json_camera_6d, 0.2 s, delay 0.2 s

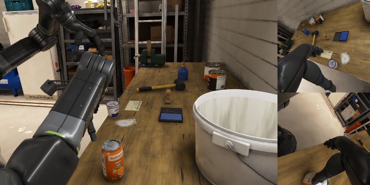R -152 105 595, 3 93 36, -48 -30 82, 96, tips 15 -12 123, 21 105 124, 4 106 125, -13 106 122, -28 104 102. L -194 -145 783, 4 93 36, -82 23 -53, 96, tips 15 12 123, 21 -106 124, 4 -106 125, -13 -107 122, -28 -104 102. Camera 469, -4 -93 -36
{"right": {"position": [-0.152, 0.105, 0.595], "rotation": [-0.875, 0.200, -0.441, -0.483, -0.298, 0.823], "gripper": 0.096, "thumb": [0.015, -0.012, 0.123], "index": [0.021, 0.105, 0.124], "middle": [0.004, 0.106, 0.125], "ring": [-0.013, 0.106, 0.122], "little": [-0.028, 0.104, 0.102]}, "left": {"position": [-0.194, -0.145, 0.783], "rotation": [0.575, 0.273, -0.771, -0.817, 0.233, -0.527], "gripper": 0.096, "thumb": [0.015, 0.012, 0.123], "index": [0.021, -0.106, 0.124], "middle": [0.004, -0.106, 0.125], "ring": [-0.013, -0.107, 0.122], "little": [-0.028, -0.104, 0.102]}}

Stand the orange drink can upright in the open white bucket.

{"right": {"position": [-0.101, 0.104, 0.577], "rotation": [-0.898, 0.192, -0.396, -0.438, -0.305, 0.845], "gripper": 0.089, "thumb": [0.015, -0.002, 0.126], "index": [0.021, 0.098, 0.126], "middle": [0.004, 0.101, 0.125], "ring": [-0.012, 0.100, 0.122], "little": [-0.028, 0.100, 0.105]}, "left": {"position": [-0.194, -0.145, 0.783], "rotation": [0.575, 0.273, -0.771, -0.817, 0.233, -0.527], "gripper": 0.096, "thumb": [0.015, 0.012, 0.123], "index": [0.021, -0.106, 0.124], "middle": [0.004, -0.106, 0.125], "ring": [-0.013, -0.107, 0.122], "little": [-0.028, -0.104, 0.102]}}
